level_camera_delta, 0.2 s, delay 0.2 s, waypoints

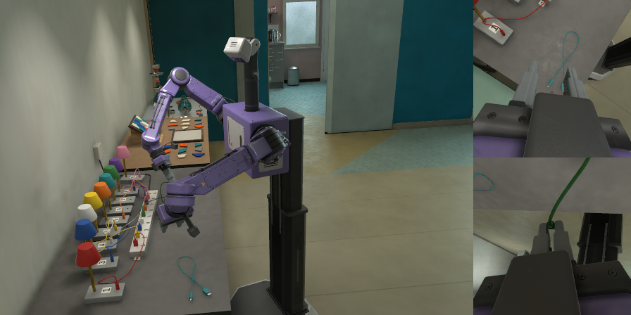R -312 744 1669, 45 82 -35, 6 36 93, 10. L -230 640 1115, -29 76 58, 87 -5 50, 40. Base. Camera 1757, -2 36 93, 100 4 0

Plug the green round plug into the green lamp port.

R415487573492477533490 L500500500499501500500 B500500500
